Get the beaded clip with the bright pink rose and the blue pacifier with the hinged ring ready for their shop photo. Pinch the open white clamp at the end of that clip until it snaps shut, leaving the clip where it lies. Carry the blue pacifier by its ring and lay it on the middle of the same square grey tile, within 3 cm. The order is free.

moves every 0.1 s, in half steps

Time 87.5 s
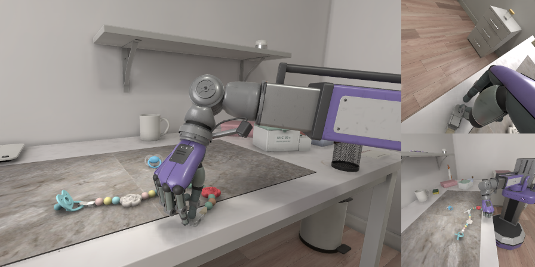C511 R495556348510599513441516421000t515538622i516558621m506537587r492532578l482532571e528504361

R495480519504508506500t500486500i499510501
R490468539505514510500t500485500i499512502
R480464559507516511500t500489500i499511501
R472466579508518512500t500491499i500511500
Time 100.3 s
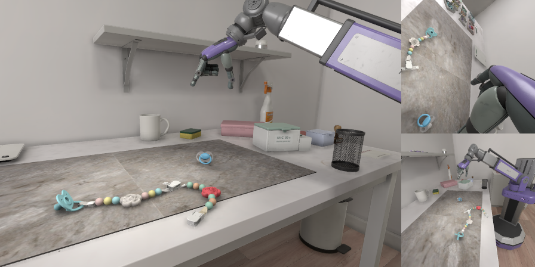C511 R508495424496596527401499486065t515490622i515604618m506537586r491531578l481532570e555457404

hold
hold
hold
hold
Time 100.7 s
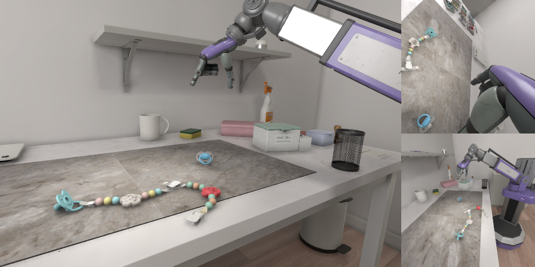C511 R508495425496596527401499486065t515490622i515604618m506537586r491531578l481532570e555457404

hold
hold
hold
hold
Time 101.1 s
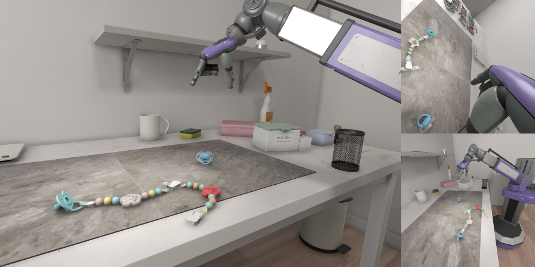C511 R508495425496596527401499486065t515490622i515604618m506537586r491531578l481532570e555457404

done
